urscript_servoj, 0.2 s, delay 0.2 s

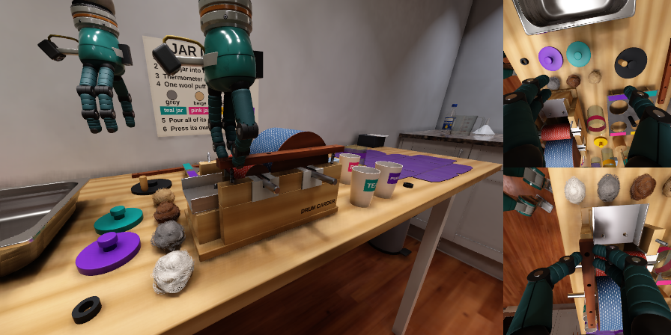R joints 106 21 -73 77 95 -93 42, 449 79 1022, 4 -2 -100, 80 60 3, 13, tips 0 -15 145, 12 15 145, -12 15 146. L joints 100 72 -81 82 -75 92 56, 518 327 1063, -1 -2 -100, 91 42 -1, 110, tips 0 65 145, 12 -63 147, -12 -63 147. Torso joints 481. Base. Head 9 17. Camera 200 14 1081, 94 15 -30, 16 -99 0
servoj([1.8421, 0.3712, -1.2681, 1.3522, 1.6499, -1.6180, 0.7259]) # right
rq_move(229) # right
set_thumb([0.000, -0.015, 0.145]) # right
set_index([0.012, 0.015, 0.145]) # right
set_middle([-0.012, 0.015, 0.146]) # right
servoj([1.7474, 1.2594, -1.4068, 1.4251, -1.3038, 1.6097, 0.9759]) # left
rq_move(32) # left
set_thumb([0.000, 0.065, 0.145]) # left
set_index([0.012, -0.063, 0.147]) # left
set_middle([-0.012, -0.063, 0.147]) # left
set_torso([0.481])
set_base([0.000, 0.000, 0.0000])
set_head([0.1557, 0.3003])

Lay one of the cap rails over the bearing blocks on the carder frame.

servoj([1.8290, 0.3683, -1.2753, 1.3571, 1.6379, -1.6078, 0.7290]) # right
rq_move(255) # right
set_thumb([0.000, 0.020, 0.123]) # right
set_index([0.012, -0.016, 0.127]) # right
set_middle([-0.012, -0.017, 0.127]) # right
rq_move(31) # left
set_index([0.012, -0.062, 0.146]) # left
set_middle([-0.012, -0.062, 0.147]) # left
set_base([0.000, 0.000, -0.0001])
